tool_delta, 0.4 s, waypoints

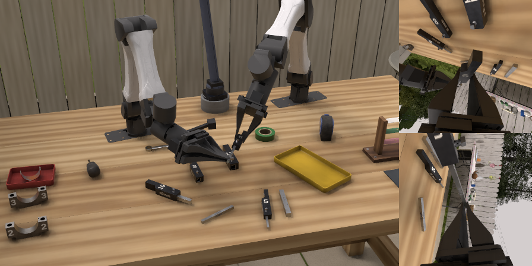R 53 711 1118, 76 20 -62, 30 -95 5, 5. L 100 724 1240, -41 71 -57, 91 29 -29, 21. Camera 840, -1 50 87, 100 2 0

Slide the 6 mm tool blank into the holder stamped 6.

R501498498501499501495 L501499500500500500490
